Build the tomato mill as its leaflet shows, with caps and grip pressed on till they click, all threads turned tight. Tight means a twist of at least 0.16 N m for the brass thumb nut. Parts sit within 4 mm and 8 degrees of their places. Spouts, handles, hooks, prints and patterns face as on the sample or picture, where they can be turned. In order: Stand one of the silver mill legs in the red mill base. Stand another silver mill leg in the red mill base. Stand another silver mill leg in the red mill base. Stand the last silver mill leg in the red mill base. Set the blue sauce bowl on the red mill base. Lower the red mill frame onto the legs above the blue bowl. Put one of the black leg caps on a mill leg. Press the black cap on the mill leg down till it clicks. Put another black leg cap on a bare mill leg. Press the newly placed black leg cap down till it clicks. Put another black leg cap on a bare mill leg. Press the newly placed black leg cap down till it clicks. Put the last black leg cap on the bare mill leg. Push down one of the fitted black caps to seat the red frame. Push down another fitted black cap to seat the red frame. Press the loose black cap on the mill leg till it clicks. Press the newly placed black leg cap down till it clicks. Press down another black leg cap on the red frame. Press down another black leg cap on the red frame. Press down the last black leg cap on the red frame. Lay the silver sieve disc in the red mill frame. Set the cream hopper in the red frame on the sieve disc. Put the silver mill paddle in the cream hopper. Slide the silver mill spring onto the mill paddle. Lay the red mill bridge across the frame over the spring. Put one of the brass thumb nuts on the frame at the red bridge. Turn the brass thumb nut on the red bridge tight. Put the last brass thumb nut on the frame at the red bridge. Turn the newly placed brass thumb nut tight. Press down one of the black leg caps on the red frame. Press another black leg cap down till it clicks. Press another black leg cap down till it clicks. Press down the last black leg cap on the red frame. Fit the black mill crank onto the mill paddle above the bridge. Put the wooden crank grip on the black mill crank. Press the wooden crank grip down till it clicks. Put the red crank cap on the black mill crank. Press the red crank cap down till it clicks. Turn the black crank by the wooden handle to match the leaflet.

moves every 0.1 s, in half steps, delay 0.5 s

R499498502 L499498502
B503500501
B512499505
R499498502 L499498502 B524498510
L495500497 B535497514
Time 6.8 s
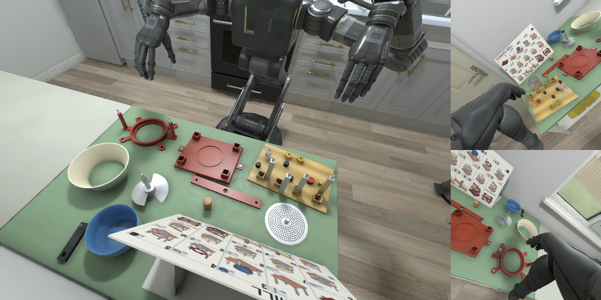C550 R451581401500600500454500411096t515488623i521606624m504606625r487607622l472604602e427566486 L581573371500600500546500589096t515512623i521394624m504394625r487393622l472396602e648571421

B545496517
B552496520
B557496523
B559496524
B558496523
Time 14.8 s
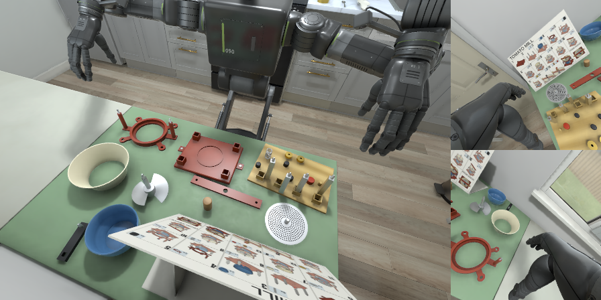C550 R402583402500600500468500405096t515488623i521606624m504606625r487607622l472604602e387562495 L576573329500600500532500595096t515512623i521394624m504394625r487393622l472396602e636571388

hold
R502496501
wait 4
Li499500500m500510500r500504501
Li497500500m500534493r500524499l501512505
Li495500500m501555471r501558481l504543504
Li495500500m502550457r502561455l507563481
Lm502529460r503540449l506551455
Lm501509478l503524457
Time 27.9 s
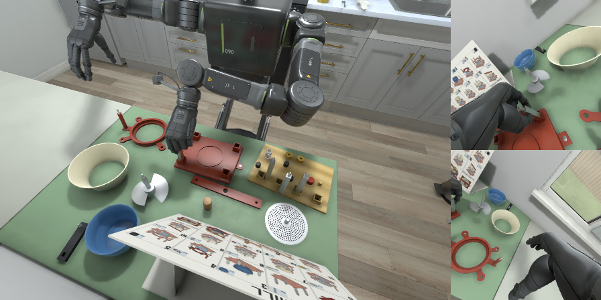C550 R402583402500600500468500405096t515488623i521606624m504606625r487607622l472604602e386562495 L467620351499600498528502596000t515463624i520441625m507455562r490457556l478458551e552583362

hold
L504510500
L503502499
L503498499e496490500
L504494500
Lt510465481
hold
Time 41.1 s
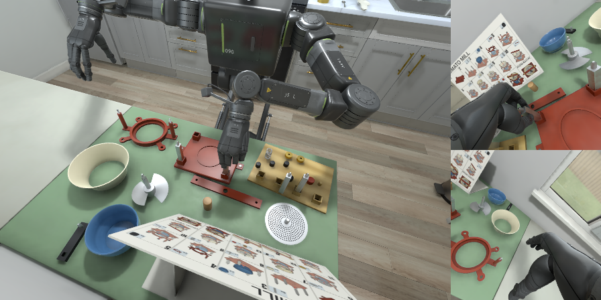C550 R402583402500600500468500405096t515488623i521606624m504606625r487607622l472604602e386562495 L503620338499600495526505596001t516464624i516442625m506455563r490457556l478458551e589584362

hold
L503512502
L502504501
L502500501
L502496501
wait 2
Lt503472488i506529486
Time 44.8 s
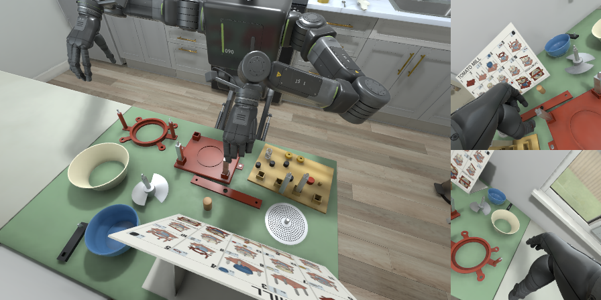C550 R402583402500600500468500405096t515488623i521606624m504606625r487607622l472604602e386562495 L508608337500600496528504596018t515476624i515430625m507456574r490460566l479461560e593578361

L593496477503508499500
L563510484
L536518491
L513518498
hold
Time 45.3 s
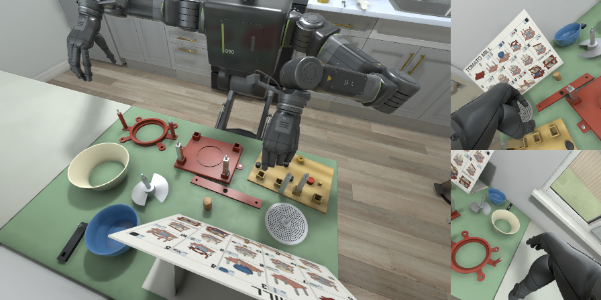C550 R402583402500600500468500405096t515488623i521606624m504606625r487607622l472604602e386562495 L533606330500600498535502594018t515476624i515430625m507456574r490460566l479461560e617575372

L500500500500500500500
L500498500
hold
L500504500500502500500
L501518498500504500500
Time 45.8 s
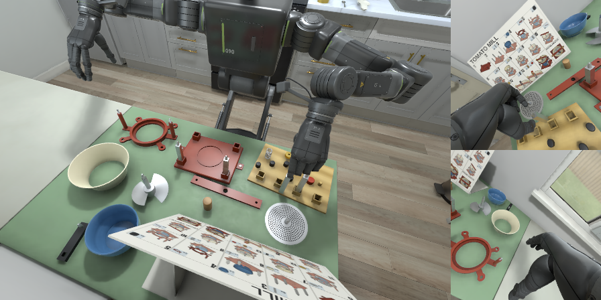C550 R402583402500600500468500405096t515488623i521606624m504606625r487607622l472604602e386562495 L547608326500600500538500592018t515476624i515430625m507456574r490460566l479461560e628574380

L501532498502504501500
L501540498502504501500
L501540498
L502538501
L502526501
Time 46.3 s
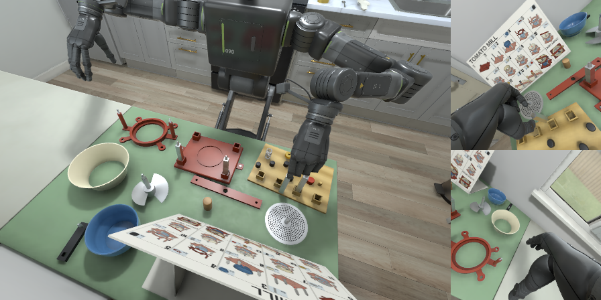C550 R402583402500600500468500405096t515488623i521606624m504606625r487607622l472604602e386562495 L546609326500600500539500592018t515476624i515430625m507456574r490460566l479461560e628575380

hold
hold
hold
Lt500497500i500502500
Lt500495500i500504500
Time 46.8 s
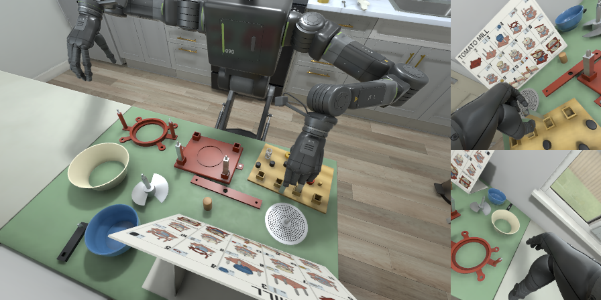C550 R402583402500600500468500405096t515488623i521606624m504606625r487607622l472604602e386562495 L547618326500600501541499591018t515476624i515430625m507456574r490460566l479461560e628577381

hold
Lt500496500i500504500
Lt500496500i500504500
Lt500496500i500504500
Lt500496500i500504500
Lt500496500i501504500
Lt500496500i501504500
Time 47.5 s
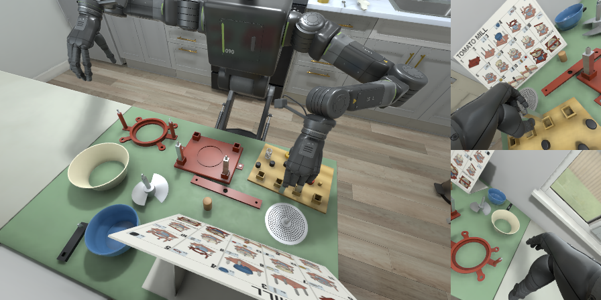C550 R402583402500600500468500405096t515488623i521606624m504606625r487607622l472604602e386562495 L546619326500600500541500591013t515472624i515433625m507456574r490460566l479461560e628578382

Lt500496500i501504500
Lt500498499i500502499
Lt500493498i500507498m500500499r500500498l500500499
Lt501488496i501512496m500500497r500500497l501500497
Lt501486495i502513495
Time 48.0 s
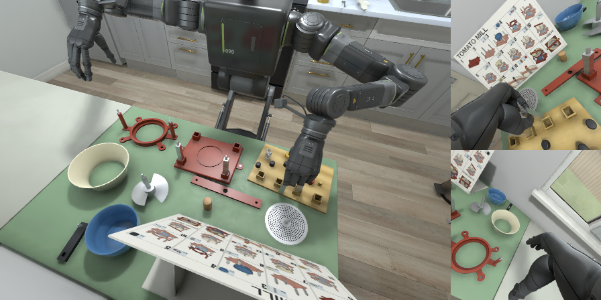C550 R402583402500600500468500405096t515488623i521606624m504606625r487607622l472604602e386562495 L546619326500600500541500591004t515467624i515438625m507456574r490460566l479461560e628578382

Lt501486495i502513495m500500497r500500497
Lm500500497r500500497l501500497
Lm500500497
Li502513496m500500497r500500497
Lm500500497r500500497l500500498
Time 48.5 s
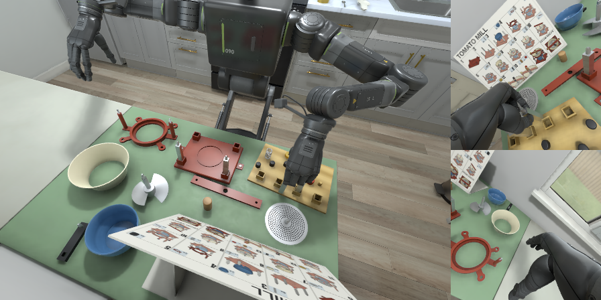C550 R402583402500600500468500405096t515488623i521606624m504606625r487607622l472604602e386562495 L546619326500600500541500591002t515465624i516440625m507456573r490460564l479461559e628578382

hold
L502492501m500500497r500499498l500499498
L502478501
L498460503m500500497r499499499
L493446508m500499498r499499499l500499499
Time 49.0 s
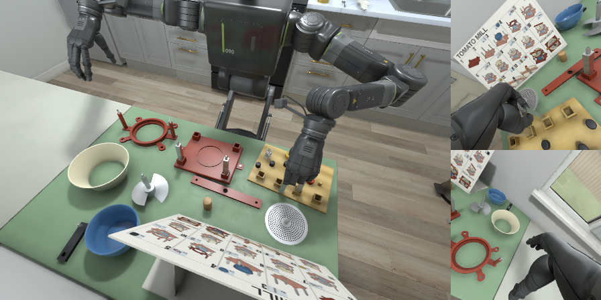C550 R402583402500600500468500405096t515488623i521606624m504606625r487607622l472604602e386562495 L546619326500600500541500591001t515464624i516441625m507456568r490460560l479461555e628578382

L476446521
L450458540500498500500e471490471
L427476556r500499499l500499499e452496459
L413488567500496500500e440502452
L409492569500496500500
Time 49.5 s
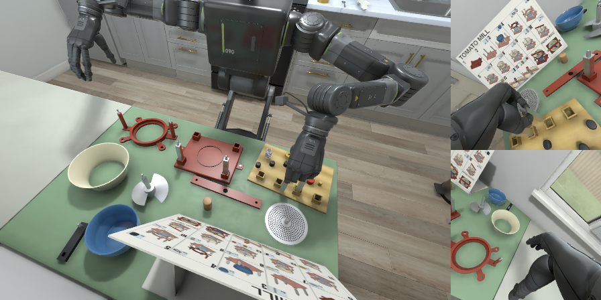C550 R402583402500600500468500405096t515488623i521606624m504606625r487607622l472604602e386562495 L546616326500600500541500591001t515464624i516440625m507456564r490459558l479460552e628577381

L410496572
L409494569500498500500
L410496572500496500500
L411496570
L410494572500496500500e383498465
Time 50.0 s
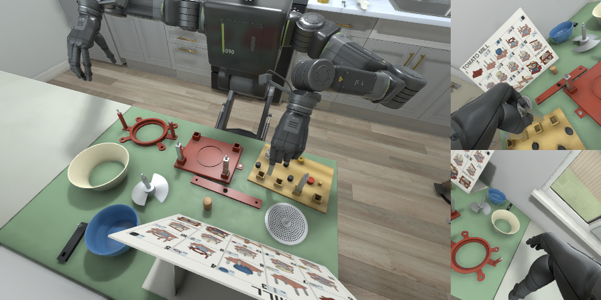C550 R402583402500600500468500405096t515488623i521606624m504606625r487607622l472604602e386562495 L534607335500600500540500592001t515464624i516440625m507455563r490458556l478458551e620575374

L408494571e382480471
L411494570500496500500e386450476
L411496570e386428483
L410494572500496500500e382412494
L415496568e386422506
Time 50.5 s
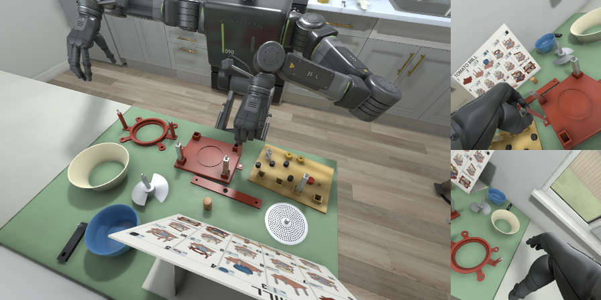C550 R402583402500600500468500405096t515488623i521606624m504606625r487607622l472604602e386563495 L512607352500600500537500593001t515464624i516440625m507455563r490458556l478458551e597578362

L421498565e392430517
L439508552502498501500e415460517
L462516533
L486518512
L498512503499500502500
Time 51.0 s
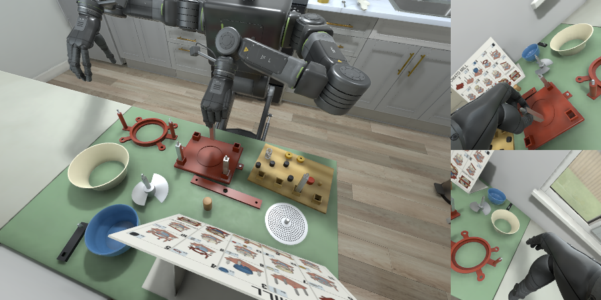C550 R402583402500600500468500405096t515488623i521606624m504606625r487607622l472604602e386562495 L489606369500600500534500594001t515464624i516440625m507455563r490458556l478458551e569566357

L502502501
hold
hold
L503502502497498501500
L504506500496494502500
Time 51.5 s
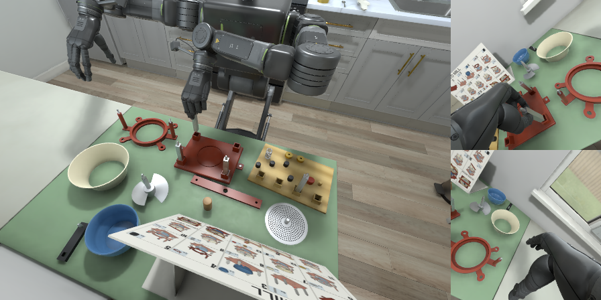C550 R401583402500600500468500405096t515488623i521606624m504606625r487607622l472604602e386563495 L476609379501600500533499594001t515464624i516440625m507455563r490458556l478458551e551558360

L505512503495494504500
L505512503495494504500
L505514503
L503512499
L502508501
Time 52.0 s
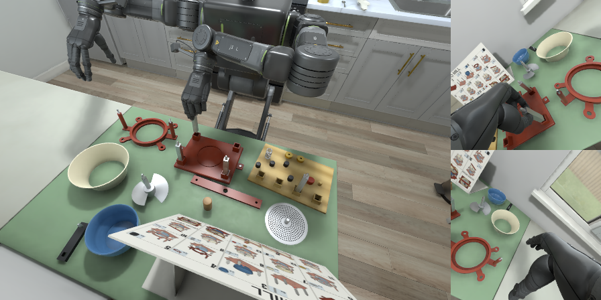C550 R402583402500600500468500405096t515488623i521606624m504606625r487607622l472604602e386563495 L476610379500600499532501595001t515464624i516440625m507455563r490458556l478458551e551558360

Lt502487496i502514495r500499499
hold
hold
L503506499t503481493i504520492r500499500
L504514500t503480492i504522491
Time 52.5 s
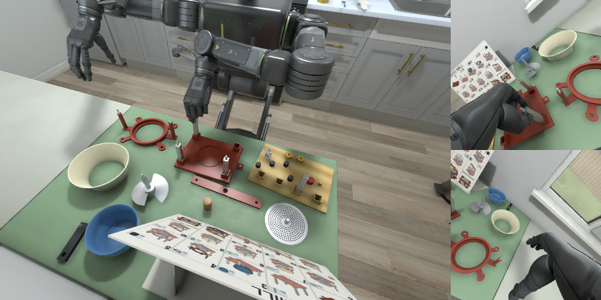C550 R402583402500600500468500405096t515488623i521606624m504606625r487607622l472604602e386563495 L476613380498600496529504596001t515464624i516440625m507455563r490458556l478458551e550560360

L504522500t503479492
L503526502
L504530500
L504530500
L506530501
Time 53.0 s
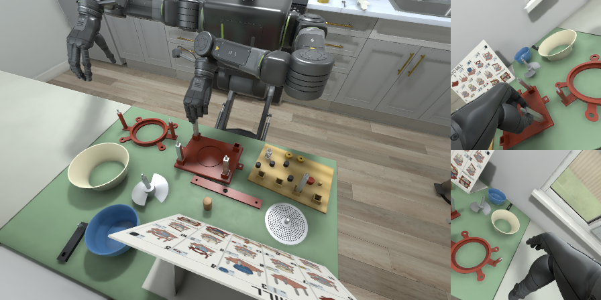C550 R402583402500600500468500405096t515488623i521606624m504606625r487607622l472604602e386563495 L476614380498600496529504596001t515464624i516441625m507455563r490457555l478458551e550561360

L506528501
hold
hold
L503510502
hold
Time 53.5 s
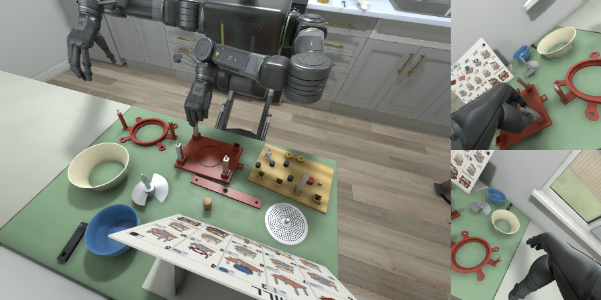C550 R402583402500600500468500405096t515488623i521606624m504606625r487607622l472604602e386563495 L476618379497600496529504596001t516464624i516441625m507455563r490457556l478458551e550563360

hold
L503514502t504470486i506531484
L503518502t505466482i507535480e493502503
Lt505465482
L504518500501500498500
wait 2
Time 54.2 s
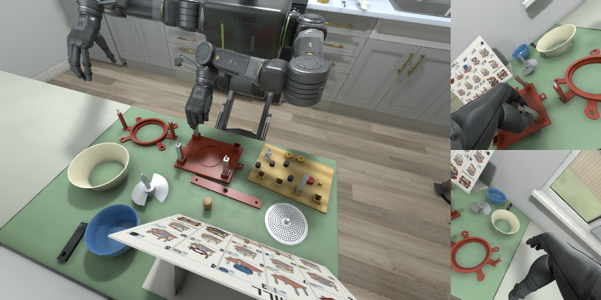C550 R402583402500600500468500405096t515488623i521606624m504606625r487607622l472604602e386563495 L476620379497600496529505596001t516463624i516441625m507455563r490457556l478458551e550565360

hold
L503510502
L502502501
L502498501
L502494501
Lt505464481
hold
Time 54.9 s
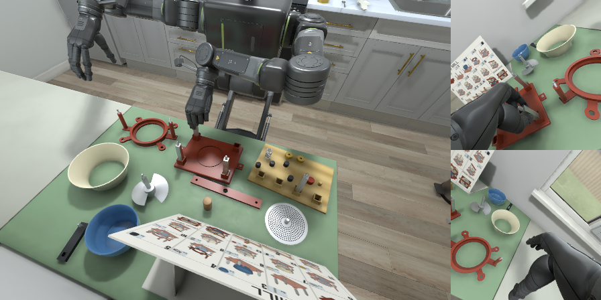C550 R402583402500600500468500405096t515488623i521606624m504606625r487607622l472604602e386562495 L476621379497600495529505596000t515463624i516441625m507455563r490457556l478458551e550564360

hold
Lt502481492i503519492
Lt500501500i500501500
Li500499500
Lt500501500i500499500
Lt500501500i500498500
Lt500502500i500498500
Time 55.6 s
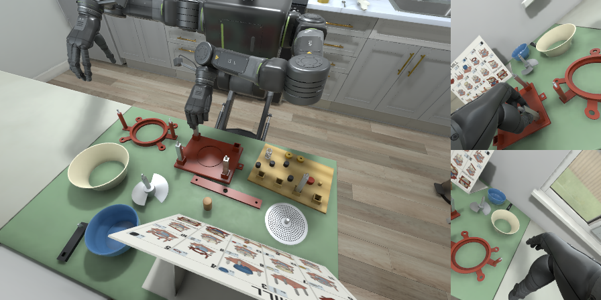C550 R402583402500600500468500405096t515488623i521606624m504606625r487607622l472604602e386562495 L476620379498600496529504596000t515463624i516441625m507455563r490457556l478458551e549564361

Lt500511500i500491500m500502503r500502504l500501503
Lt500510500m500501504
Lt500507500i499495500m499501507r500502507l501502506
Lm499500504l500501503
L502492501m499502506l500500503
L502482501m500501506r500500502l500500502
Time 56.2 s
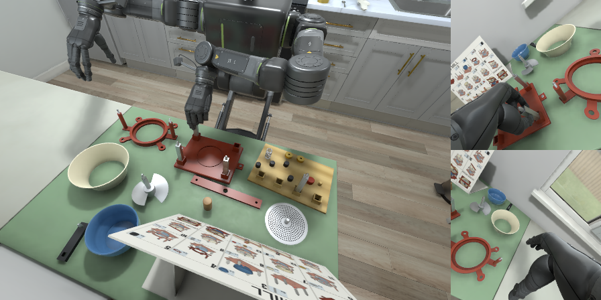C550 R402583402500600500468500405096t515488623i521606624m504606625r487607622l472604602e386562495 L476620379498600496529504596006t515467624i516437625m507455563r490457556l478458551e549564361

L502466501m500500506r500500502
L503452502m500499502r500500502
L503450502r500500502l500500501e498468503
L503456502e497462505
L502470501e497466505
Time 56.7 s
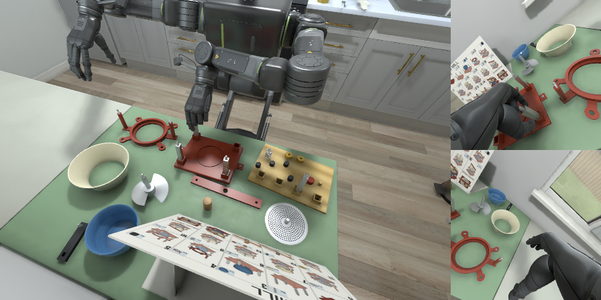C550 R402583402500600500468500405096t515488623i521606624m504606625r487607622l472604602e386562495 L476619379498600496529504596017t515476624i515430625m506457571r490459563l478460557e550564361

Ll501501501
hold
hold
hold
L517496491
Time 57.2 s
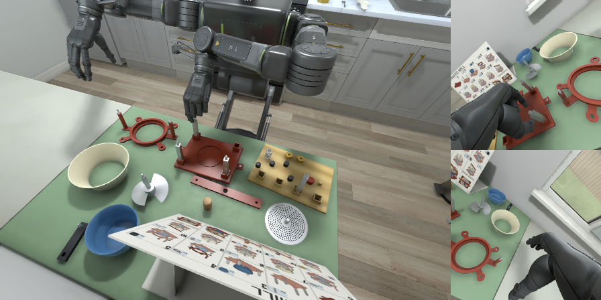C550 R402583402500600500468500405096t515488623i521606624m504606625r487607622l472604602e386562495 L476610380498600496529504596017t515476624i515430625m506457574r490459566l478460559e550558361

L533496480500502500500
L559494463
L579494450501504498500
L594494440501506498500e626496489
L601494437503508499500e640496500
L604492436e645498510
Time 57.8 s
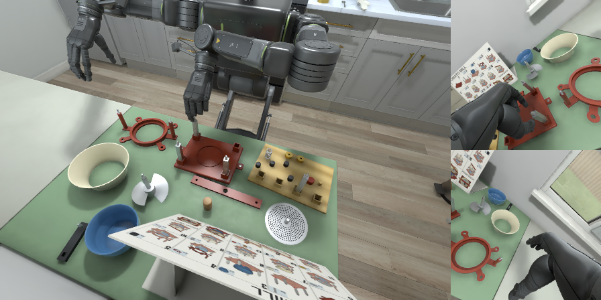C550 R401583402500600500468500405096t515488623i521606624m504606625r487607622l472604602e386562495 L478609379498600496529504596017t515476624i515431625m506457574r490459566l479461559e551555361

L607492434500506500500e644506524
L605494435501506498500e638508534
L606494433501506498500e634510545
L605492435501506498500e626510555
L604494436500506500500e614512562
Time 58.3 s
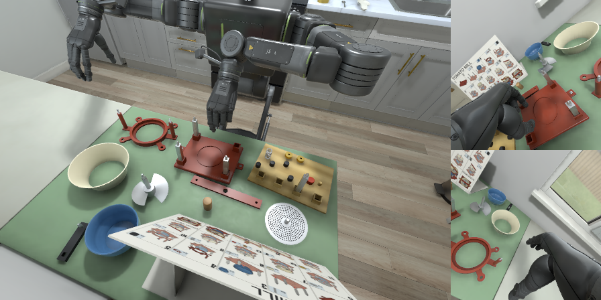C550 R402583402500600500468500405096t515488623i521606624m504606625r487607622l472604602e386562495 L497608365499600498533503594017t515476624i515431625m506457574r490459566l479461559e576555358

L603492434500506500500
L602494435501506498500
L603492434501506498500
L603492434501506498500
L601496437500506500500
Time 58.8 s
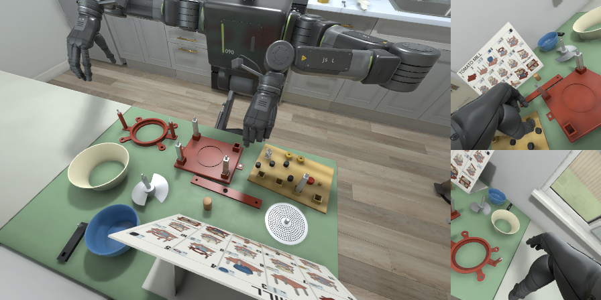C550 R402583402500600500468500405096t515488623i521606624m504606625r487607622l472604602e386563495 L523606349499600498538502593017t515476624i515431625m506457574r490459566l479461559e609557367

L593500442500506500500
L567512459500504500500
L535520477
L511518493501502498500
hold
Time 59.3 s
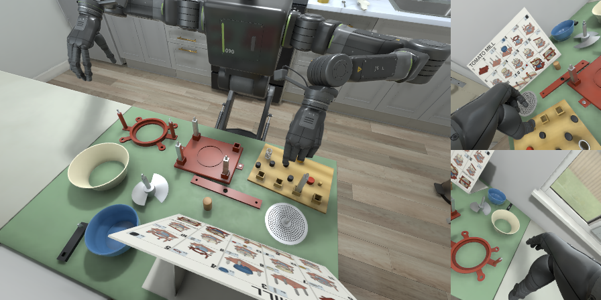C550 R402583402500600500468500405096t515488623i521606624m504606625r487607622l472604602e386562495 L547605333500600499542500591017t515476624i515431625m506457574r490459566l479461559e630560383

hold
hold
hold
hold
L500512500500498500500
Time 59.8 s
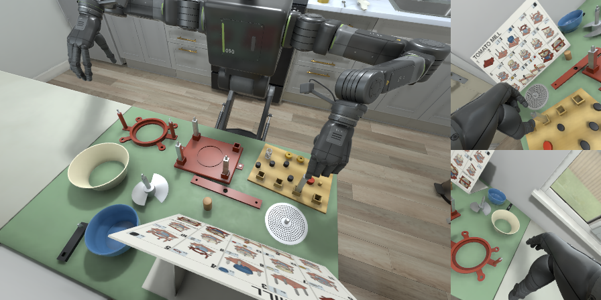C550 R402583402500600500468500405096t515488623i521606624m504606625r487607622l472604602e386562495 L559608326500600500545500589017t515476624i515431625m506457574r490459566l479461559e637563390

L501526498
L503540499499498502500
L503542499
L502540501e500502500
L500532500
L500518500
hold
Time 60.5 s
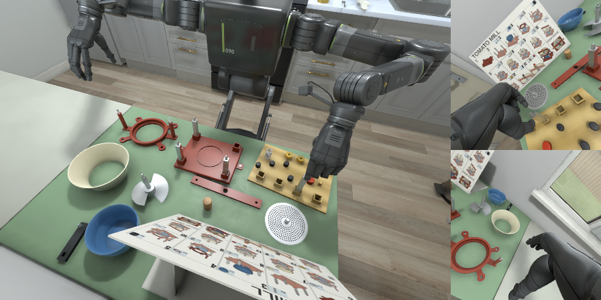C550 R402583402500600500468500405096t515488623i521606624m504606625r487607622l472604602e386562495 L558610326500600500544500590017t515476624i515431625m506457574r490459566l479461559e636563389

hold
hold
Lt500496500i500505500
hold
Lt500496500i500506500
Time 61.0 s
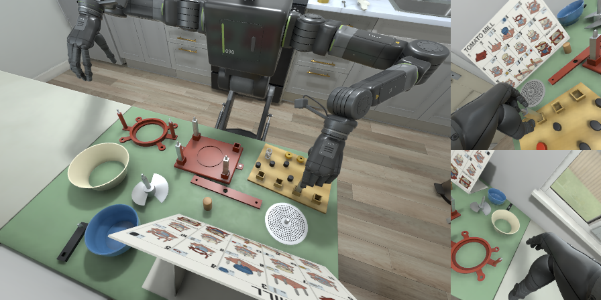C550 R402583402500600500468500405096t515488623i521606624m504606625r487607622l472604602e386562495 L559619325500600500544501590017t515476624i515431625m506457574r490459566l479461559e637564389

Lt500496500i501506500
Li501506500
Lt500497500i501506500
Lt500497500i500506500
Lt500496500i500506500
Lt500501500i500502499
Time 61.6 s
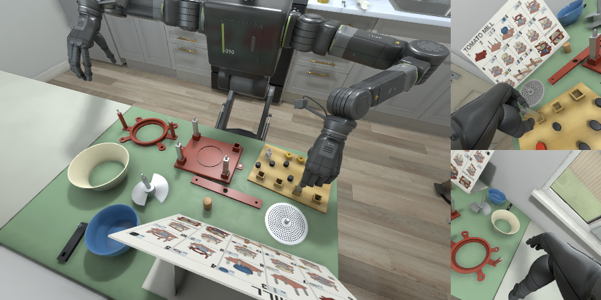C550 R402583402500600500468500405096t515488623i521606624m504606625r487607622l472604602e386562495 L559619325500600499544501590011t515472624i515435626m506457574r490459566l479461559e637565389

Lt500495498i501506497r500500499
Lt501489497i502511496m500500497r500500497l500500498
Lt501484495i502513495
Lm500500497r500500497l501500497
Li502514495m500500497r500500497l501499497
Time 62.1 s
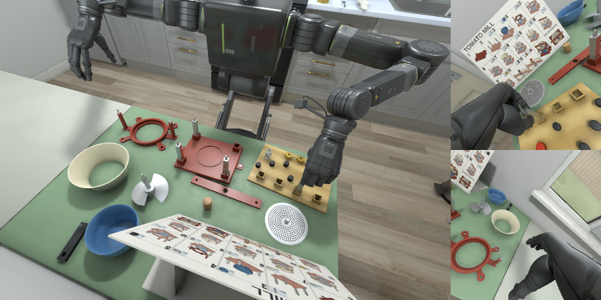C550 R402583402500600500468500405096t515488623i521606624m504606625r487607622l472604602e386562495 L559619325500600499544501590004t515469624i516442626m506457574r490459566l479461559e637564389

Lt502486496m500500497
Lm500500497r500500497l500500498
Lm500500497r500500497l500500498
L500496500
L500484500m500500497r500499497l500499498
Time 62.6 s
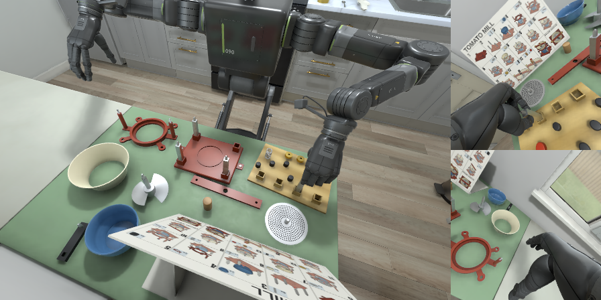C550 R402583402500600500468500405096t515488623i521606624m504606625r487607622l472604602e386562495 L559619325500600499544501590002t515468624i516444625m506457571r490459563l479461557e637565389

L499466502
L493448508m500500497l500499498
L484440519500498500500r499499499
L457452540501496498500
L432470562501494498500m500499498r499499499l500499499
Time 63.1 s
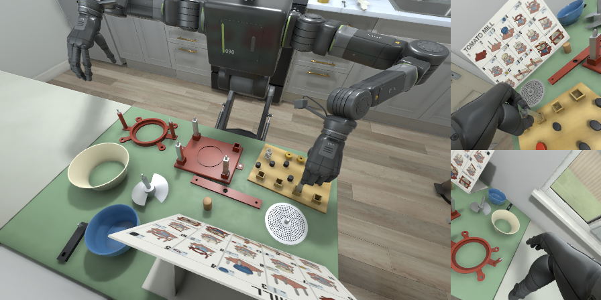C550 R402583402500600500468500405096t515488623i521606624m504606625r487607622l472604602e386562495 L559619325500600499544501590002t515468624i516444625m506456567r491460559l479460554e637565389

L413486578500494500500
L408490583500494500500e448482447
L407494584500494500500
L410494584500492500500
L410496584502492501500
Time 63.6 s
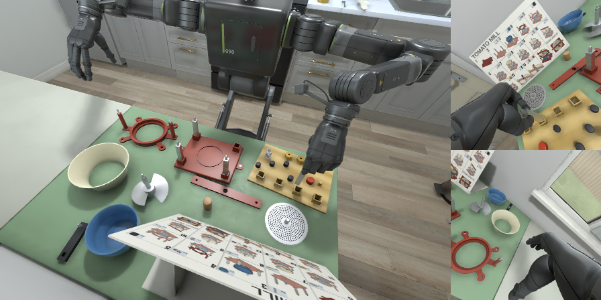C550 R402583402500600500468500405096t515488623i521606624m504606625r487607622l472604602e386562495 L555609329500600500543501590002t515468624i516444625m506456564r490458557l479459551e636562388

L411494582502494501500e392478435
L412496580502494501500
L422500572500494500500
L445510553
L470520531
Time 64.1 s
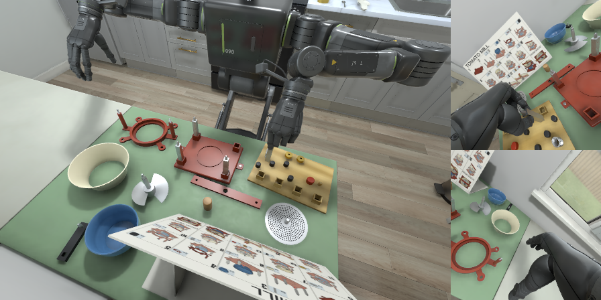C550 R402583402500600500468500405096t515488623i521606624m504606625r487607622l472604602e386562495 L534607348500600499538501593003t515468624i516444625m506455562r490458556l478458551e623559376

L493518512
L501508503
hold
hold
hold
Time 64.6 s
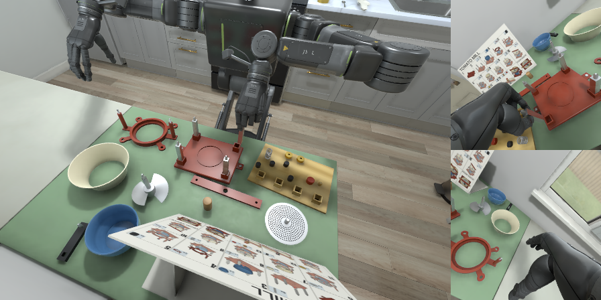C550 R401583402500600500468500405096t515488623i521606624m504606625r487607622l472604602e386562495 L514607366500600499533501594003t515468624i516444625m506455562r490458556l478458551e597556362

L501502498500496500500
L503508495503492499500
L503512495503492499500
L503514495
L503514499500498500500
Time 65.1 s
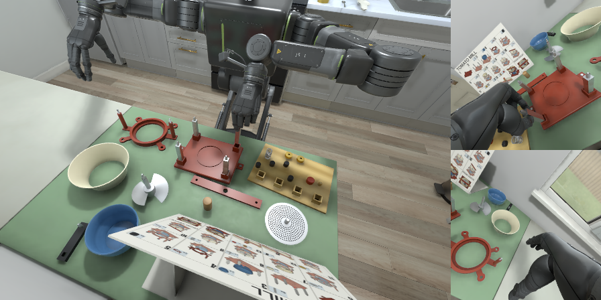C550 R402583402500600500468500405096t515488623i521606624m504606625r487607622l472604602e386562495 L513610367500600500533500594003t515468624i516444625m506455562r490458556l478458551e595557361

L503512499
L502506501
hold
hold
hold
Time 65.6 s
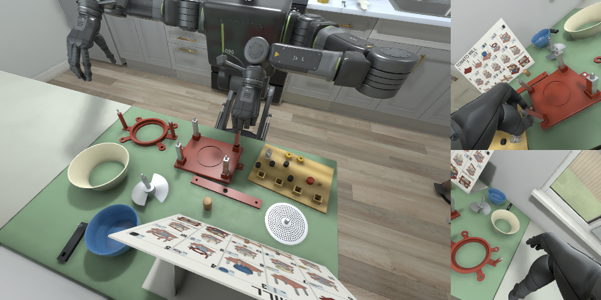C550 R402583402500600500468500405096t515488623i521606624m504606625r487607622l472604602e386562495 L512612366500600501529499596003t515468624i516444625m506455562r490458556l478458551e594558361

hold
L504506500t503483494i503516493r500499500
L504514500t503478492i504520491e500502500
L503522502i504521491
L503524502t503478492
L503528502
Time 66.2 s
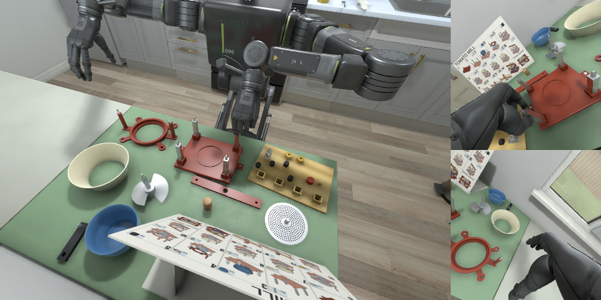C550 R402583402500600500468500405096t515488623i521606624m504606625r487607622l472604602e386562495 L512614366500600501529499596003t515468624i516444625m506455562r490458556l478458551e594559361

L504528500
L504528500
L505526503
L503520502
L503514502
